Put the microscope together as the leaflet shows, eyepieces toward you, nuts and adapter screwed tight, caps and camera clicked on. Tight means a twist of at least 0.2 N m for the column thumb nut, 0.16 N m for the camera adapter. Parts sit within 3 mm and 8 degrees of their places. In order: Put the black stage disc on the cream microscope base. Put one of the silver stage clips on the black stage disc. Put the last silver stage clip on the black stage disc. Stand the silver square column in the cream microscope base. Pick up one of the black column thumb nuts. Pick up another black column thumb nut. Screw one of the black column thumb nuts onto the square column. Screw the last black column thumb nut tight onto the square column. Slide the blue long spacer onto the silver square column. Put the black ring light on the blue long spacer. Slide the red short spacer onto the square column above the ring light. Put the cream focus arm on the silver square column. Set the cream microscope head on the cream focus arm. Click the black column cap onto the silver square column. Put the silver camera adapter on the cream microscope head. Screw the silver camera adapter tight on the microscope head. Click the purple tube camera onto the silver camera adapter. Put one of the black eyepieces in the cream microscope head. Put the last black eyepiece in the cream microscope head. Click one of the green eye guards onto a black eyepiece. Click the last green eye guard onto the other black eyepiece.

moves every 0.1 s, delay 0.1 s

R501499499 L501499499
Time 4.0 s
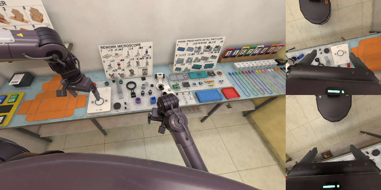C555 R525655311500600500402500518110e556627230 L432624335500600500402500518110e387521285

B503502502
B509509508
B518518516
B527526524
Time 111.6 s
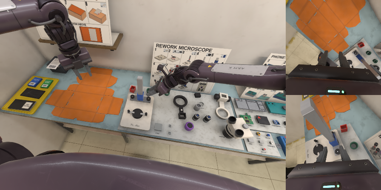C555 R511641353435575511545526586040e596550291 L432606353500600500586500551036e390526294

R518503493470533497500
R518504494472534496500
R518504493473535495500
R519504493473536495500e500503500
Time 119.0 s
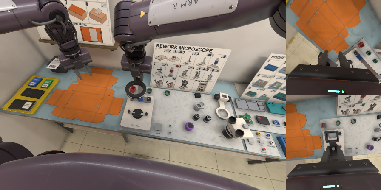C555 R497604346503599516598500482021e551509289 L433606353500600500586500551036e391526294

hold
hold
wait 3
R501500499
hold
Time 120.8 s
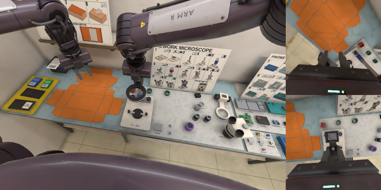C555 R497610346503598517598500482021e551512291 L433607353500600500586500551036e391526293

R501505498
R501506498
R501510499
R501514498
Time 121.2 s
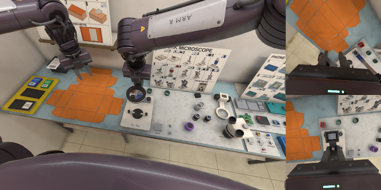C555 R496613346503598517598500482021e551513292 L433607353500600500586500551036e391526294

R501519498
R501524498
R501527498e497522510
R501527498e499526511
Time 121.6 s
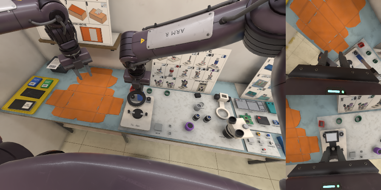C555 R497622346503598517598500482021e550518295 L433607353500600500586500551036e391526293

R501527498e501528511
R501527498e500528510
R501527498e498526508
R501525498e499527507 L501499498
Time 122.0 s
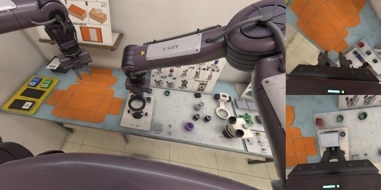C555 R496634346503598517598500482021e551529299 L433606353500600500586500551036e391526293

R501519498
R501512498
R501507498
R501504498
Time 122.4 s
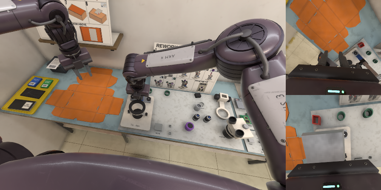C555 R496644346503598517598500482021e551537301 L433606353500600500586500551036e391526293

R501502498
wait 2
R501500498500500500514 L501499499500500500508
R501500498500500500510
hold
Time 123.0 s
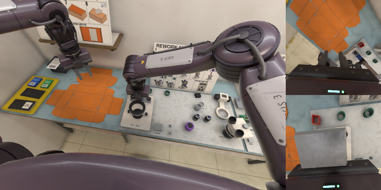C555 R497645346503598518598500482021e550538301 L433606353500600500586500551036e391526293

hold
hold
hold
R501494499 L503501500501502500500
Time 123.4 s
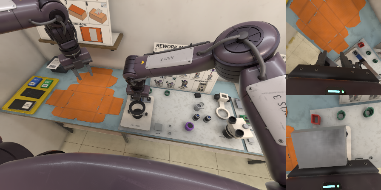C555 R497645345503598518598500482031e550538301 L433606353500600500586500551044e391526294

R501487497 L508506502503504499500
R505478495 L516511506505507498500
R512470492 L523517509507511498500
R526469490499500500500 L530523513510515498500
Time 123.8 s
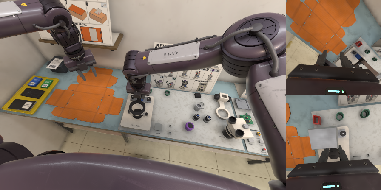C555 R497640345503598518598500482031e553535301 L436609355502600504589497545044e392527294

R542475489497500500500 L536528516512517498500
R552481489497500501500 L540531518513519498500e509515516
R556484489497500501500 L540531519514519499500e509522517
R557485489497500500500 L539530518515519500500e510524517
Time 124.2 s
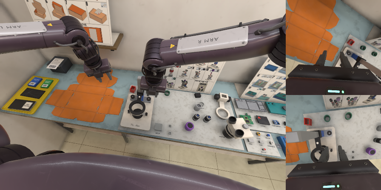C555 R513628340503599515598500482031e570526297 L451622362507598519597489520044e395532300

R556486488497500500500 L539530518516519501500e516519519
R556487488497500500500 L538530518516518501500
R557486488497500500500e539491473 L537530518515517502500
R557486488497500500500e536491470 L534528516514515503500
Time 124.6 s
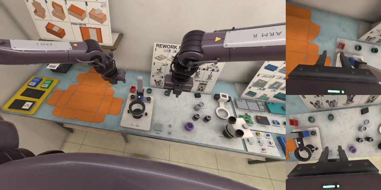C555 R538622335502599511598500482031e591521287 L468636371515592537599489489044e401540308

R556486489497500500500 L530526514513513503500
R556486489497500500500e535507471 L523523510511511502500e515522511
R556486489498500500500 L517520508508508502500e512522509
R555487488497501500500 L511518505505505502500
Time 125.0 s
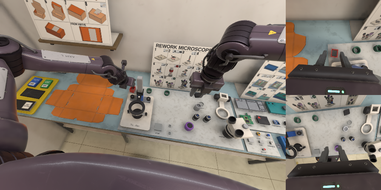C555 R566615329501600507598500482031e607520272 L482649377520584551594498466044e409548314

R554487488497501500500 L506514502503503501500
R550487490498500500500 L502508500502501500500
R545488491498500500500 L500503500
R538490492498500499500
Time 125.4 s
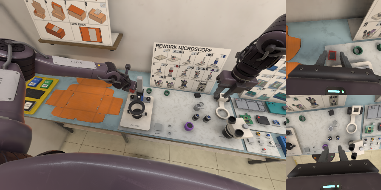C555 R589610325500600503598501482031e617522258 L485655379521582554593500463044e413553316

R531492493498500499500
R523493495e501497495
R517495496499500500500
R510496497
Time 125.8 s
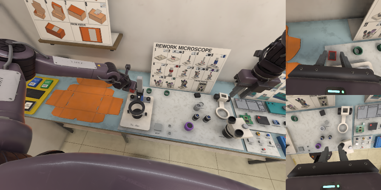C555 R601607322500600501598500482031e620523251 L485655379521582554593500463044e413553316

hold
L499499499
hold
hold
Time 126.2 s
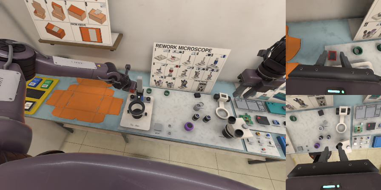C555 R604606322500600500598500482031e621523250 L485655379521582554593500463044e413553316

hold
L499499499
R498499499 L498499499
hold
hold
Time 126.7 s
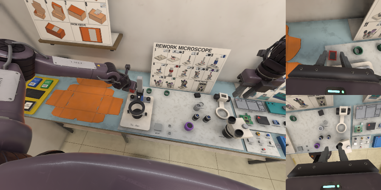C555 R604606322500600500598500482031e621522251 L484655379521582554593500463044e413553316

hold
R499500499 L499504500
L499510500
L499516499
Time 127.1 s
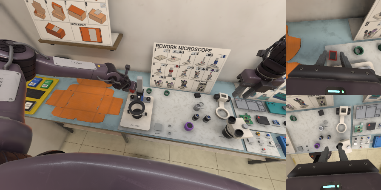C555 R603607322500600500598500482031e621523251 L484656379521582554593500463044e413553316

L499519499
L500515499
L499510498e502511500
L499504499
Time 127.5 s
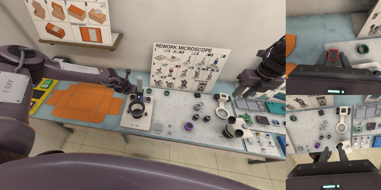C555 R603607322500600500598500482031e621523251 L484663379521582553593500463044e415558317

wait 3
L499500499500500500475
R499499499
hold
hold
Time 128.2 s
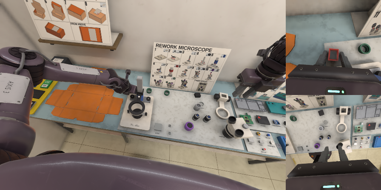C555 R603606322500600500598500482031e620522251 L484664379521582554593500463044e415559317

hold
hold
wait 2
L500498499
L500493499
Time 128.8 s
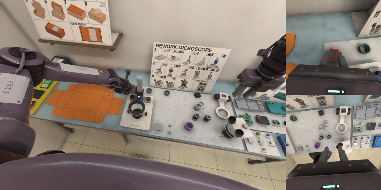C555 R603606322500600500598500482031e620522251 L484664379521582554593500463030e415559317

L499486499500501500500
L499478499499503500500
L500471498498506501500
L501463498497512503500
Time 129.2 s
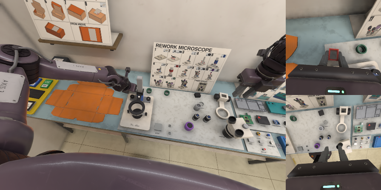C555 R603606322500600500598500482031e620522251 L484658379522582553592500461030e413556316

L501458498496518504500
L501454497495522504500
L501451496495526504500
L501450495496528503500e498470494
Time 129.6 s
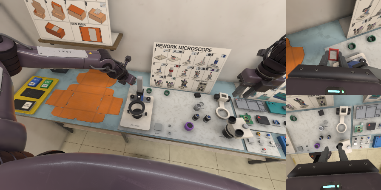C555 R603606322500600500598500482031e620522251 L485640378530586542579502439030e408545313

L502449495496528501500
L503450494497529500500
L505453491498530498500
L512462481499530497500
